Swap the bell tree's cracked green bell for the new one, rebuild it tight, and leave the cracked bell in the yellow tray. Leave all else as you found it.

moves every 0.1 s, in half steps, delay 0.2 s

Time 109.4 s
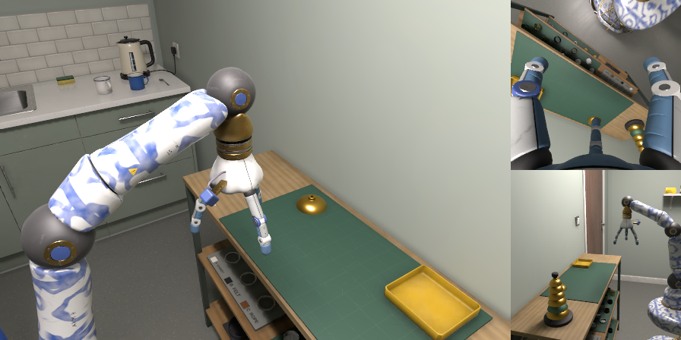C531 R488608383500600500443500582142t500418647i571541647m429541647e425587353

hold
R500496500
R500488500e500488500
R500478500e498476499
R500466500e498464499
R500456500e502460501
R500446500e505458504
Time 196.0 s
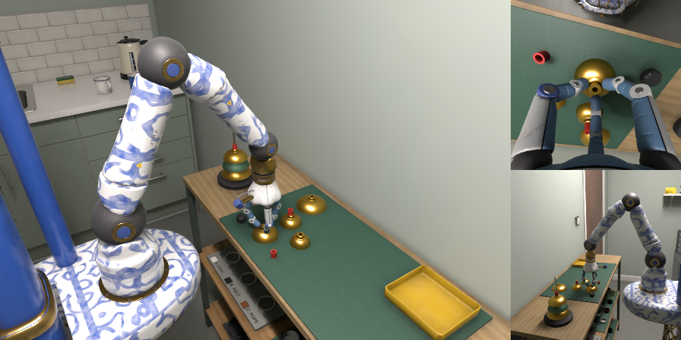C531 R502666453500600500481500598026t500478647i518510646m482511646e456544423

R500498500i501501500
hold
hold
R499454502
R499412509t500501499i499499499m501499499
R492396529500494500500t500501500i499500500m501500500
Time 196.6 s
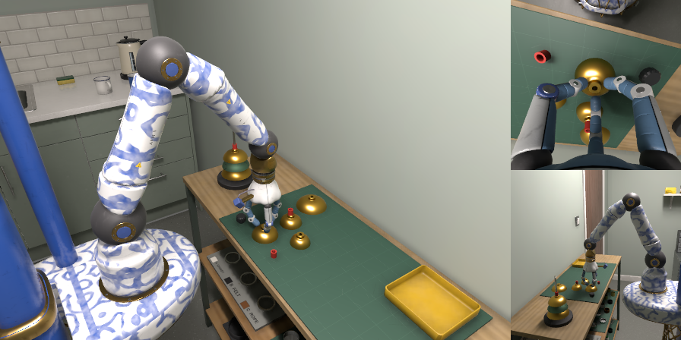C531 R502662454500600500481500598028t500477647i519511647m481511647e454543421

R485410554500486500500
R479422576500480500500
R475430586499480502500
R476434591499478502500
R476434591500478500500
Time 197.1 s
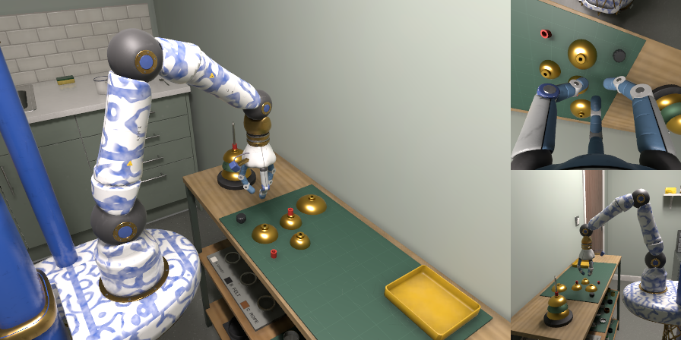C531 R499641465501600500471500596027t500478647i519511647m482511647e444540419

R475434588502478501500
R474434590502478501500
R474438593502478501500
R473440594502476501500
R472448596500476500500
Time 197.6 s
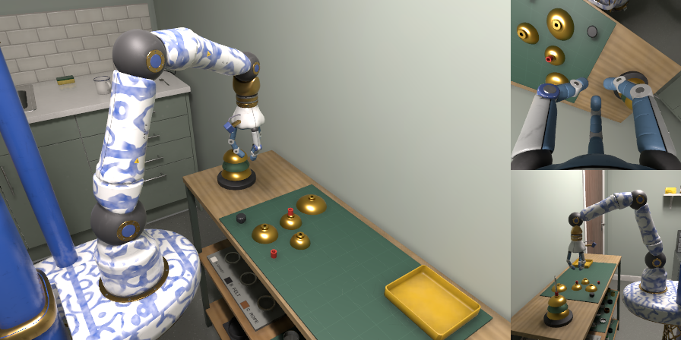C531 R492622491500600500452500587027t500478647i518511647m482511647e446541426

R471460600500478500500
R469476606502480501500
R470486609502480501500
R469494611502478501500
R470500605503480500500
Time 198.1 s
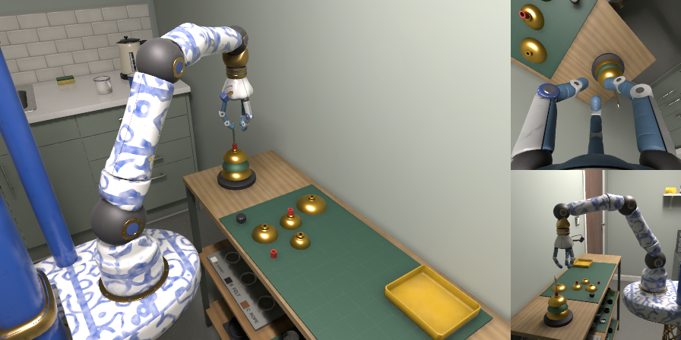C531 R485613514500600499437500578027t500478647i518511647m482511647e450547438

R480504567501486498500
R491502526
hold
hold
R500532500
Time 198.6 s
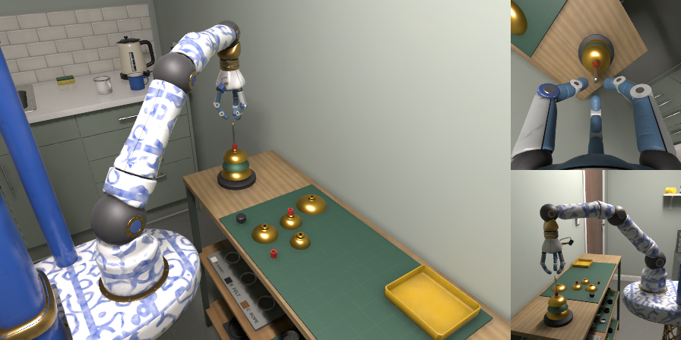C531 R480613531500600499428501569027t500478647i518511647m482511647e453559455

R500562500
R501576498
R500576500
R498576499
R498574499
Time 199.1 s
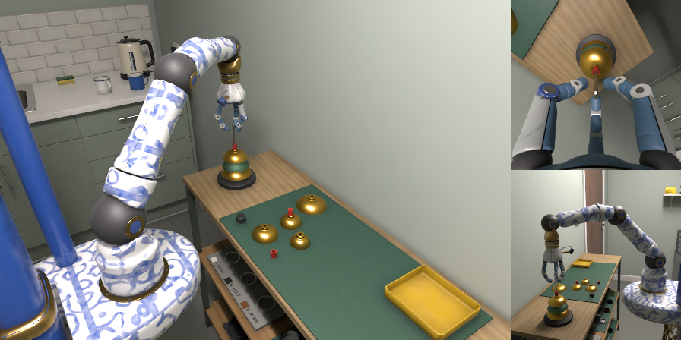C531 R480625531500600499428501570027t500478647i518511647m482511647e454558454

R501556498
R501536498
R500518500
hold
hold
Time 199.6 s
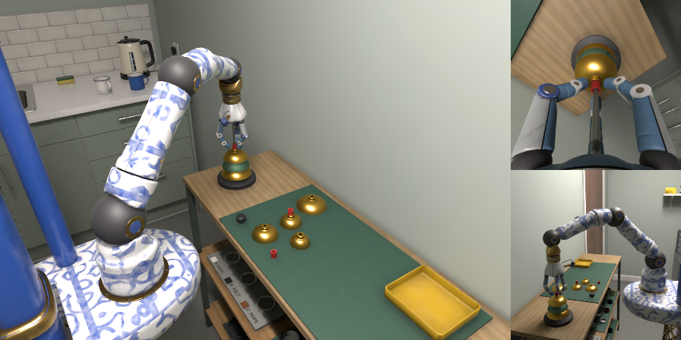C531 R480640531500600500428500570027t500478647i518511647m482511647e456560455

Rt500503500i498498500m502498500
Rt500505500i496497500m504497500
Rt500505500i496497500m504497500
Rt500505500i495497500m505498500
Rt500505500i495497500m505498500
Rt500505500i495497500m505497500
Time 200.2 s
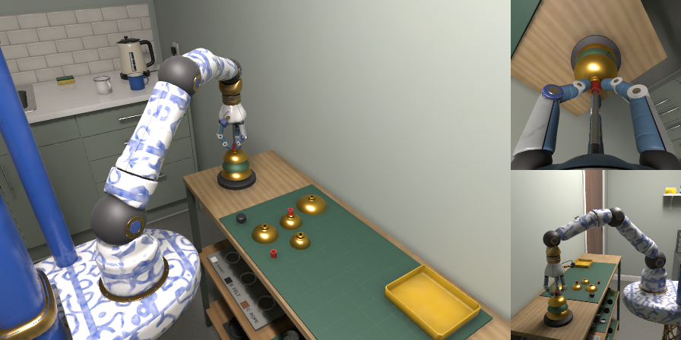C531 R480640531500600500428500570018t500483647i515509647m485508647e456560455

Rt500501499i498499499m502499499
Rt500504497i494497496m506496496
Rt500507496i490494494m510494494
Rt500509495i489493493m511494493
Rt500509496i489494494m511494494
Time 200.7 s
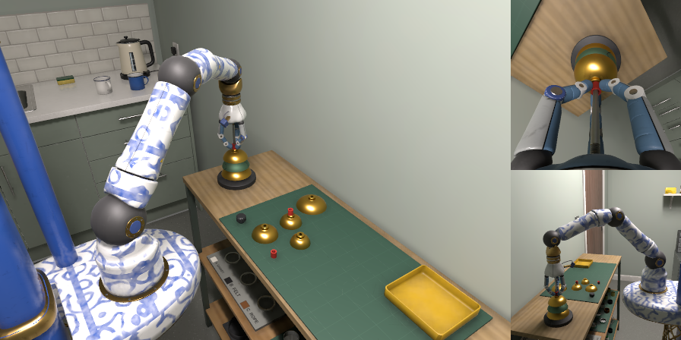C531 R480640531500600500428500570012t500486646i512507647m488507647e456560455

hold
hold
R500474500
R500450500
R500436500
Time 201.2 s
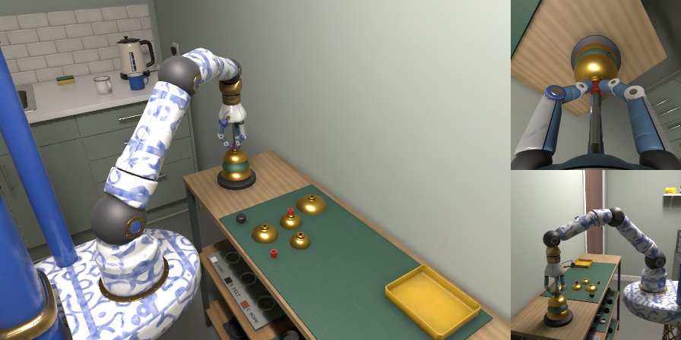C531 R480639531500600500428500570011t500487646i512507646m488507646e456560455

R500438500
R500438500
R500438500
R500438500
R504442495
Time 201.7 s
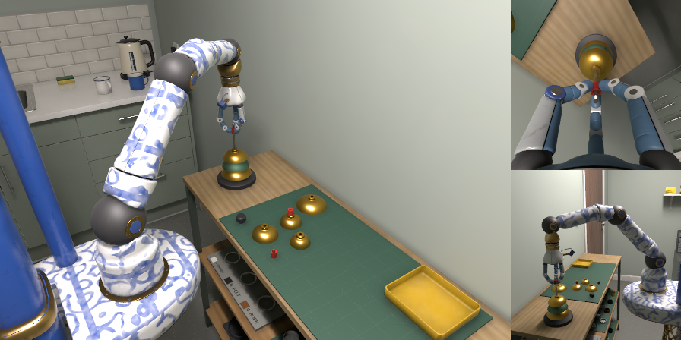C531 R480624531500600500428500569011t500487646i512507646m488507646e454558454

R522456469500506500500
R545472441500512500500
R561488420500514500500
R564504416499514502500
R560526418499516502500
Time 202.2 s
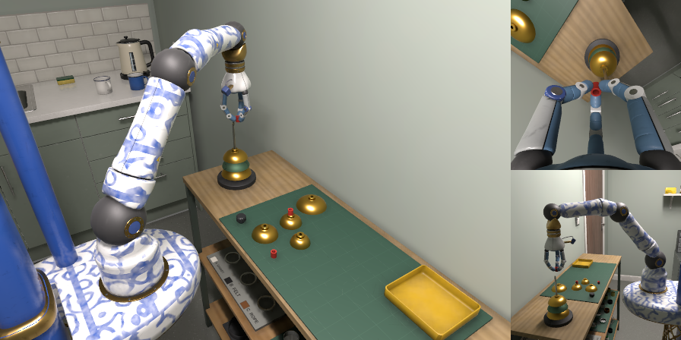C531 R486612523500600500432500573011t500487646i512507646m488507646e454555450

R557544422500518500500i490493494m511495494
R548564434500518500500
R542578442498518499500
R538588451498516499500
R533592455500516500500
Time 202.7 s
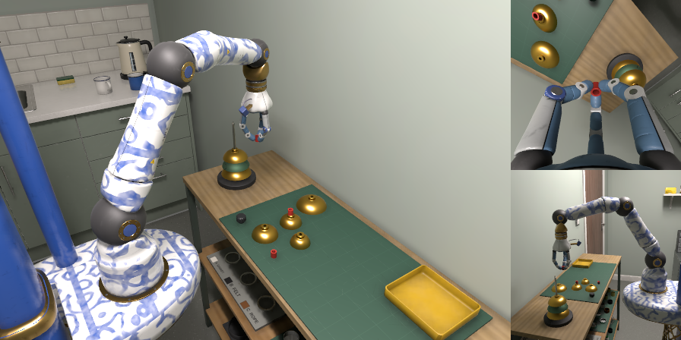C531 R500623504500600501444499583011t500487646i512507646m488507646e456549437

R532594456500516500500
R532594456500516500500
R531594458500516500500
R528594461500518500500
R521598471
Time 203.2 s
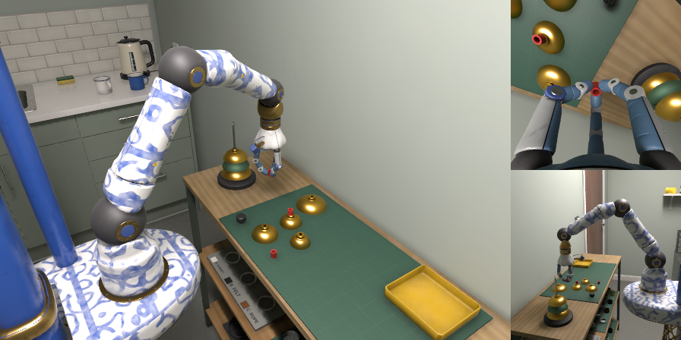C531 R510650491499600500458500591011t500487646i512506646m489507646e463552436

R511596481
R505570489
R502538497t500506497i492495496m507495496
R500514500t500502499i497498499m503498499
Rt500499500i501500500m500501500
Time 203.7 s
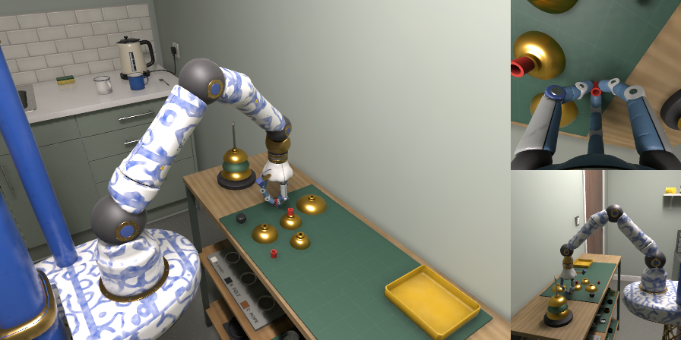C531 R514670486499600500462500593011t500487646i512506646m489507646e470558439

Rt500499500i501501500m499501500
Rt500498500i502501500m499501500
Rt500498500m498501500
Rt500494500i505503500m495503500
Rt500494500i505503500m495503500
Rm496502500
Rm497501500
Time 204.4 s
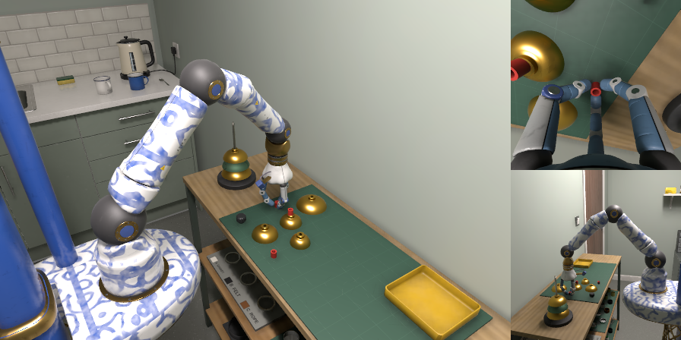C531 R513671486499600500462500593021t500481646i516509647m484509646e471559439

Ri501501500
R500496500
R500494500
hold
hold
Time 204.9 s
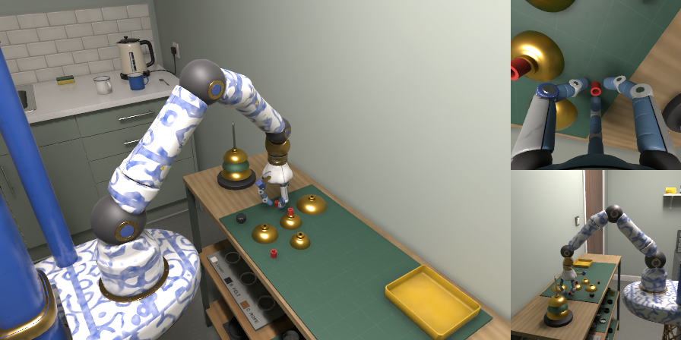C531 R514670487499600500462500593028t500478646i519511647m480511647e470558439

hold
R500454500
R500410500
R496388505500500497500
R491392513499498494500t500497500i502502500m498502500
R480396527501492488500t500491500i507504500m493504500
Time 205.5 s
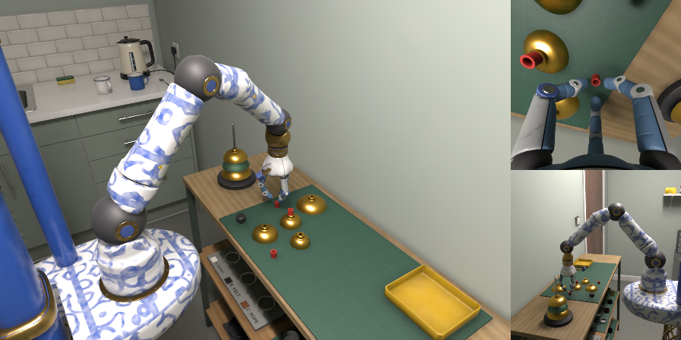C531 R513659487500600500462500593028t500478646i519511647m480511647e465553435

R470400538501486481500t500486500i512507500m488507500
R465402544501482478500t500484500i515508500m485509500
R466404547499482477500t500483500i516509500m484509500
R465404544499484477500t500483500i516509500m484509500
R464406546502484477500t500483500i516510500m484509500
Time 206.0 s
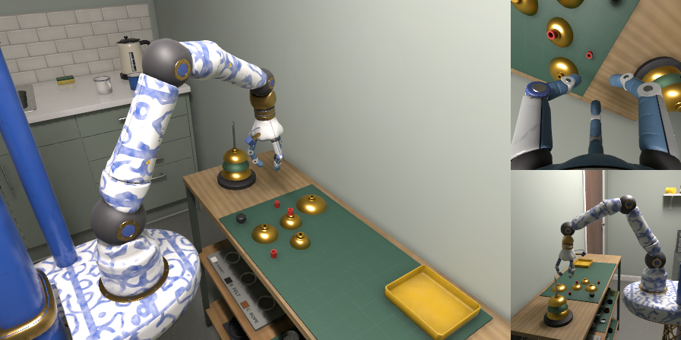C531 R508635494512599502454504589054t500464647i530517647m470517647e454546432

R461410550503482475500t500483500i516510500m484509500
R458420558502482474500t500482500i516509500m484509500
R448438571500482476500t500485500i514508500m487508500
R441456581502484477500i509505499
R436478584502484477500i504502499
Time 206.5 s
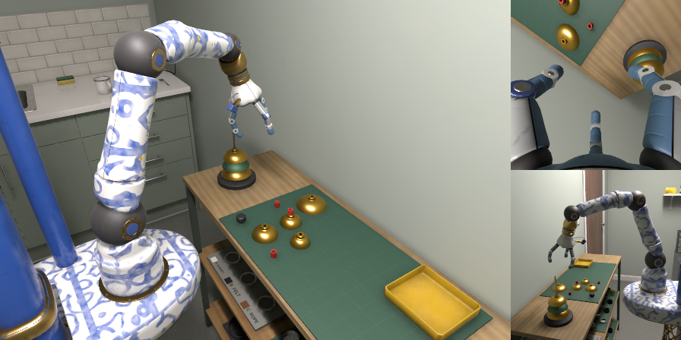C531 R498609508535593507442515580116t500433647i557533647m443533647e441542431

R436496584501486478500
R447524573501488481500
R460548555502490487500
R477570528
R491584509501496498500
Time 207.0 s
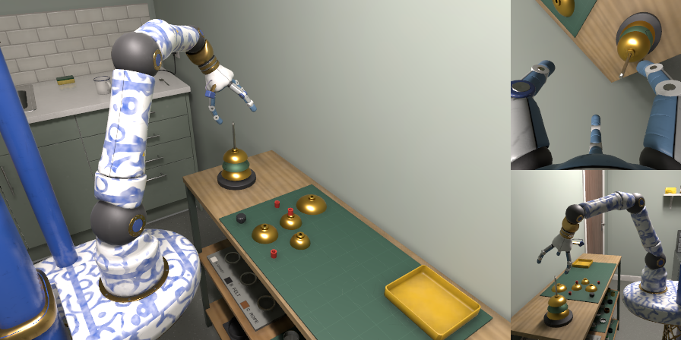C531 R483608529550586513437526573129t500427647i563536647m438536647e438545442

R500592500
R498590499
R498590499
R498584499
R501554498500500500500
